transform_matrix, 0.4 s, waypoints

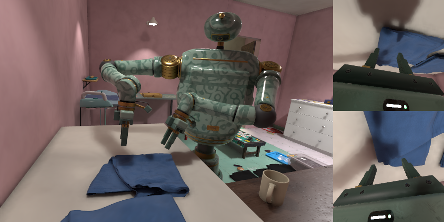R 354 -380 951, 11 -5 -99, 92 38 8, 71. L 288 -215 923, 27 -39 -88, 91 40 10, 50. Base. Camera 976 -157 1227, -97 -9 -22, -11 99 7
right matrix: -0.375 0.921 0.108 0.354 0.923 0.382 -0.051 -0.380 -0.088 0.081 -0.993 0.951; gripper: 0.071
left matrix: -0.311 0.910 0.273 0.288 0.828 0.400 -0.392 -0.215 -0.466 0.104 -0.879 0.923; gripper: 0.050
base: 0.000 0.000 0.000

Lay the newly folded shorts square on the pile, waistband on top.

right matrix: -0.334 0.925 0.180 0.332 0.917 0.363 -0.164 -0.398 -0.217 0.110 -0.970 0.885; gripper: 0.063
left matrix: -0.281 0.917 0.285 0.274 0.840 0.378 -0.388 -0.222 -0.464 0.130 -0.876 0.882
